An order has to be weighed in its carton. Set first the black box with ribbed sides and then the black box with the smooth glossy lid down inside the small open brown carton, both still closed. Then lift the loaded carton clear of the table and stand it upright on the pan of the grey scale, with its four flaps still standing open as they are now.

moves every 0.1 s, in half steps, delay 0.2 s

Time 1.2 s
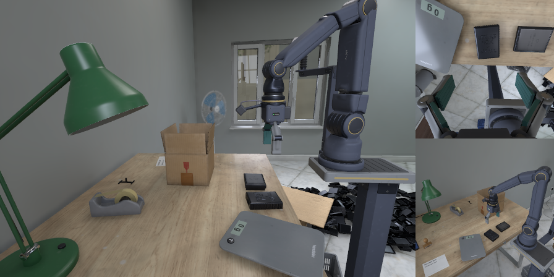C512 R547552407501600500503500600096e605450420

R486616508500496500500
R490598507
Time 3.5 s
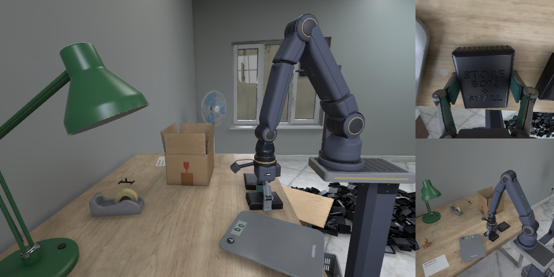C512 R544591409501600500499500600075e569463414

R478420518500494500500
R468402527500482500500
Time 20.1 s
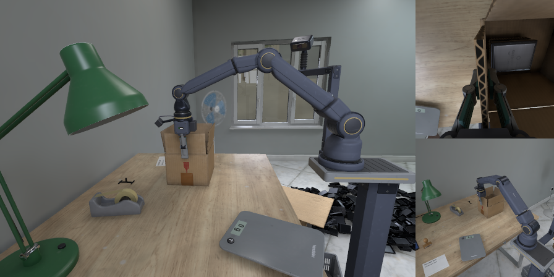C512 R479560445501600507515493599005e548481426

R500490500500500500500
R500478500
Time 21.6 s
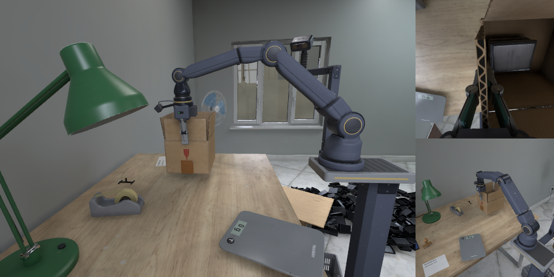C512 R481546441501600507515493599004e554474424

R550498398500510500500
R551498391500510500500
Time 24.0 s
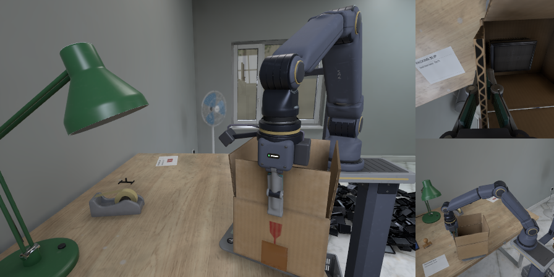C512 R530552338503600506549493587004e577468384

R499514501500500500532
R500510500
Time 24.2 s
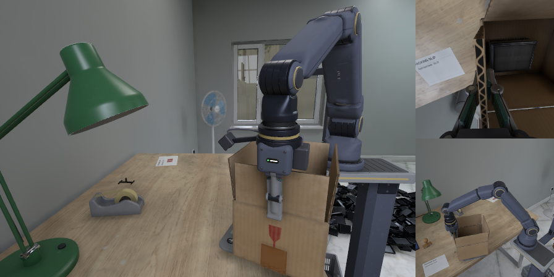C512 R530554338504600506549493587004e576468384

R500506500
hold
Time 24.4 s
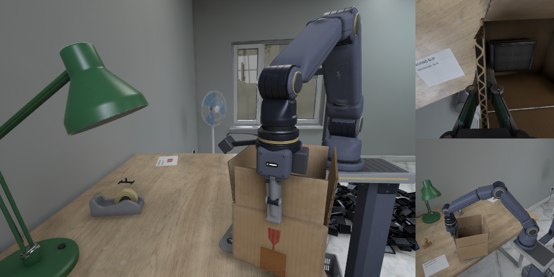C512 R530555338503600505549494587005e576468384

hold
hold
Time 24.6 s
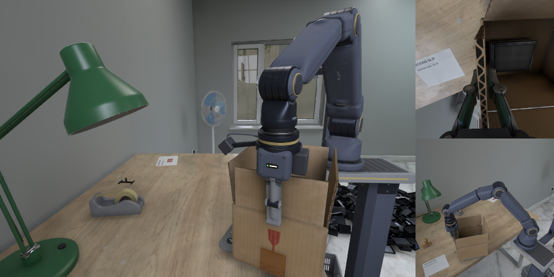C512 R530555338503600505549494587018e576469384

hold
hold
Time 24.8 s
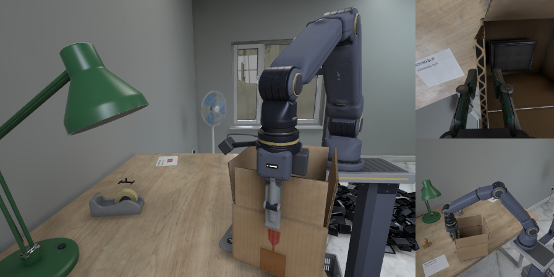C512 R530555338503600506549493587036e576469384

hold
R500476500500500500540
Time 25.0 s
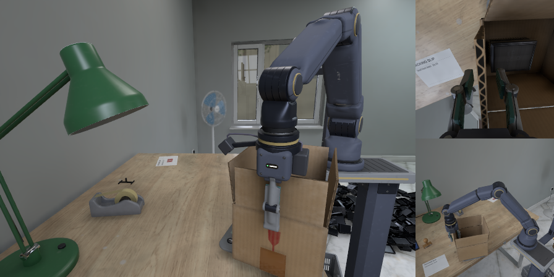C512 R530555338503600506549493587038e576469384

R500446500499500501540
R499410499494500503540
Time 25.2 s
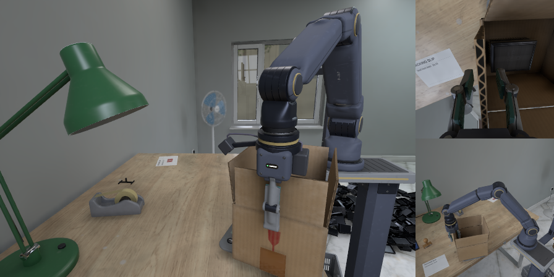C512 R530554338503600506549493587038e576468384

R503388503496500501540
R519386518496500501540
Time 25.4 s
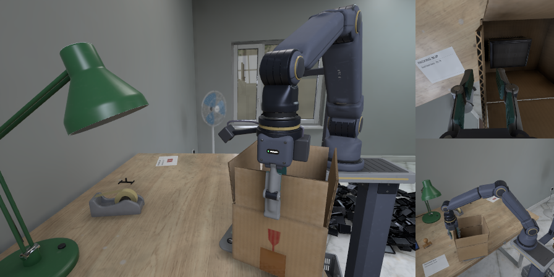C512 R530547338502600505549495587038e577467385

R534398534496500501540
R538428541497500503540
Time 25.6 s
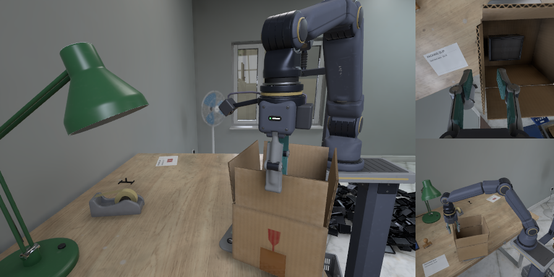C512 R532532340501600502549497587049e582462391

R536460538499500501539
R522484523
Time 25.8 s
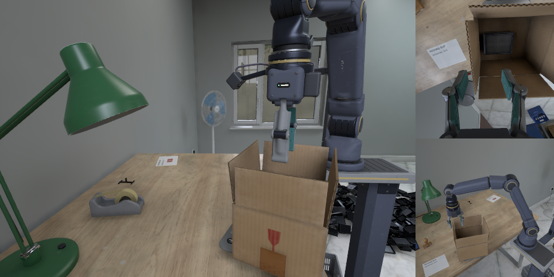C512 R536523344500600501549499587066e588458397

R507496507500500500500
hold
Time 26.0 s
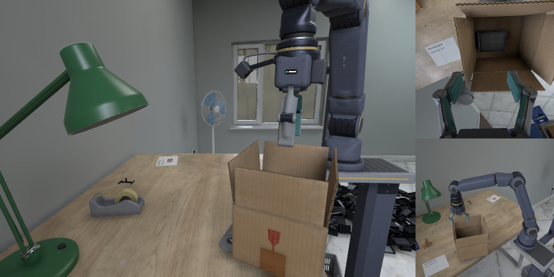C512 R538521347500600500549500587078e591456400

hold
hold
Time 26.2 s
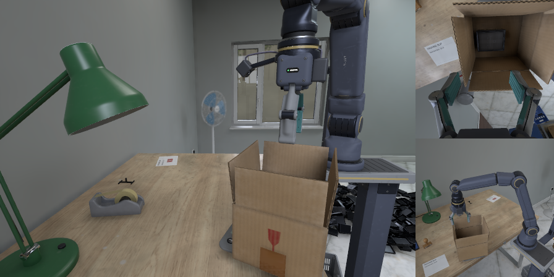C512 R539521347500600500549500587087e591456400

hold
hold
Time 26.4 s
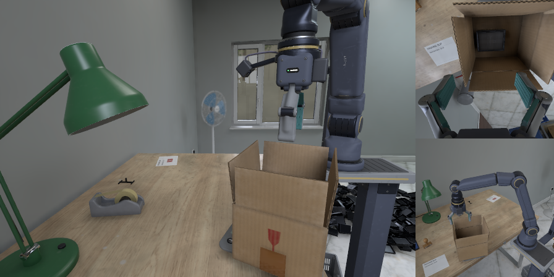C512 R539521347500600500549500587096e591456400

hold
hold
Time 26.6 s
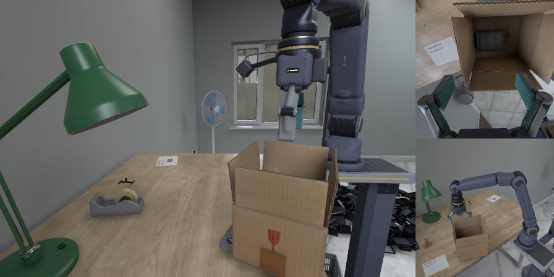C512 R539521347500600500549500587096e591456400

hold
hold
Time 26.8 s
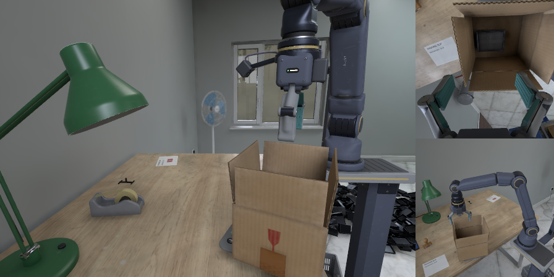C512 R539521347500600500549500587096e591456400

hold
hold
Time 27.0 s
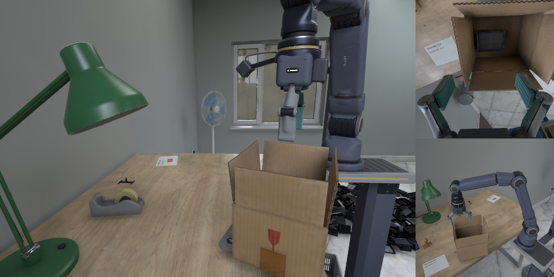C512 R539521347500600500549500587096e591456400

hold
hold
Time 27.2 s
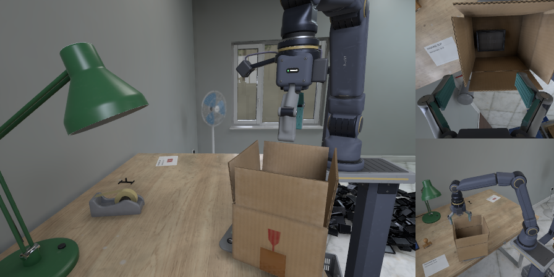C512 R539521347500600500549500587096e591456400

hold
hold
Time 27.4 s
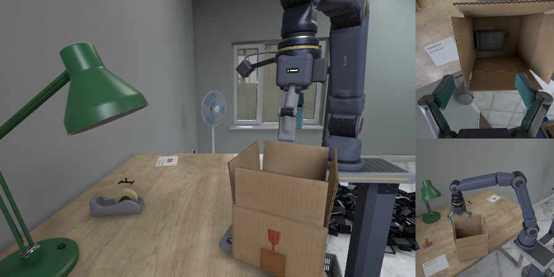C512 R539521347500600500549500587096e591456400

done
